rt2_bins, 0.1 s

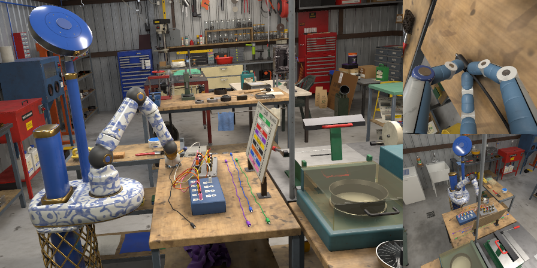R 371 407 917, 1 73 -69, 4 -69 -73, 8, tips 0 -19 147, 9 0 143, -8 0 142. Base. Camera 471 -1662 1685, 3 96 -27, 100 -6 -7

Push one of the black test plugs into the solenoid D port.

0 129 127 137 118 113 136 241 128 128 128 128 128 128 128 128 128 128 128 128
